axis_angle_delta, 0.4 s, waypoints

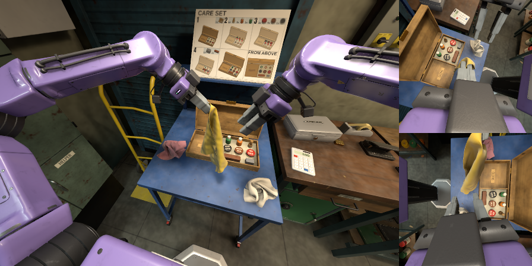R 466 -26 1146, -10 49 -87, 98 20 1, 36. L 486 98 1175, 14 -68 -72, -98 -20 0, 2. Base. Camera 129 22 1413, 69 20 -69, 27 -96 0

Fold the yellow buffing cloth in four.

right position: -0.6 -2.6 -3.3; rotation: 0.88 0.09 -0.46 13.1
left position: -0.7 -0.3 0.5; rotation: 0.97 0.16 -0.15 10.5; gripper: 0.0
base: 0.0 0.0 0.0
